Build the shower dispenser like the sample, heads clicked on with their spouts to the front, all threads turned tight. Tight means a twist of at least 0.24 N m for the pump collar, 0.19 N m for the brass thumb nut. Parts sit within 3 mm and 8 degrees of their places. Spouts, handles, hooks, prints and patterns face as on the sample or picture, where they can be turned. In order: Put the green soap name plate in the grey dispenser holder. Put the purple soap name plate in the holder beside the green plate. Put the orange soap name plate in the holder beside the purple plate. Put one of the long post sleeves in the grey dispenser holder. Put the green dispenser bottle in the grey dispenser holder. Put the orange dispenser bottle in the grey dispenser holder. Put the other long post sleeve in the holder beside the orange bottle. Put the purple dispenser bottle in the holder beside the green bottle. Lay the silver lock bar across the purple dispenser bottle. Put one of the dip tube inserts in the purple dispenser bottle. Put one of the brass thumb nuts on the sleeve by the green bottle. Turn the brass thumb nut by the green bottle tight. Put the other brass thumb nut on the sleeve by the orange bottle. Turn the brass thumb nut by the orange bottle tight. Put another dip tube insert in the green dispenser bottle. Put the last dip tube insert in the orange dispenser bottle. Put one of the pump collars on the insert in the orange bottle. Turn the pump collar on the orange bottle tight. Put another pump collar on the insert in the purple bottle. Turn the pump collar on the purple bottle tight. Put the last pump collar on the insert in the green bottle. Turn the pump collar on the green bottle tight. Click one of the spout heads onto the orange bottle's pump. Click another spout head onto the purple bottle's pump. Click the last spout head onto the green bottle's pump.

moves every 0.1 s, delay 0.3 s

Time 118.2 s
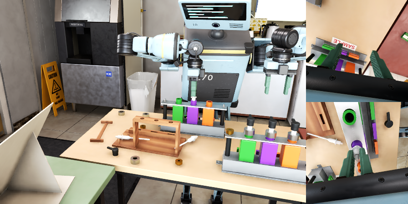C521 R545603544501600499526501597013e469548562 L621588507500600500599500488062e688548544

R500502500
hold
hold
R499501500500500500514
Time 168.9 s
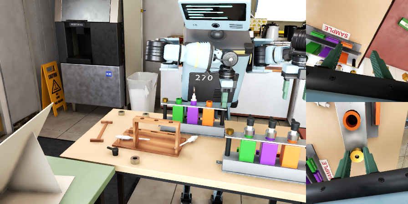C521 R578611535499600499536501593027e503551546 L632588491500600500599500488062e687550543

R501502499500557500500
R501502499500556499500e502489503
R501502499500556500500
R501502499500557500500
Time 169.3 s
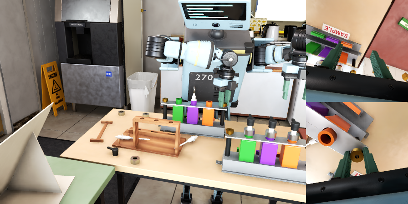C521 R578611535499600500594501535027e503548547 L632588491500600500599500488062e687549543

R501502499499557500500
R501502499500557500500e505488503
R501502499500556500500
R500502499500556500500
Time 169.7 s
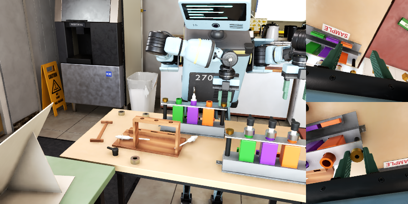C521 R578611535499600499589500454027e504543548 L632588491500600500599500488062e687550543

R500502499500553500500e505488504
R500501499500534500500
hold
hold
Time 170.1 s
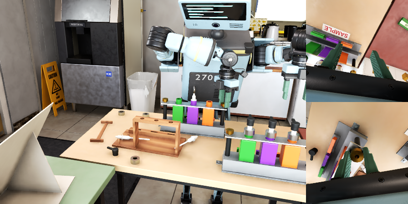C521 R578611535499600499527500404027e506538550 L632588491500600500599500488062e687550543

hold
R500502500500500500513
hold
hold
hold
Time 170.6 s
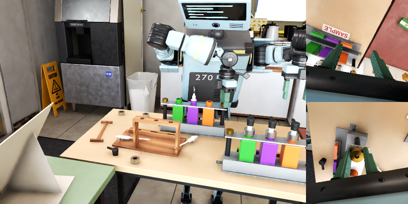C521 R578611535500600499516499401027e506537550 L632588491500600500599500488062e687549543

R501499500499487500500
R500499500499465500500
R500500500500450500500e496512496
R500501500500445500500
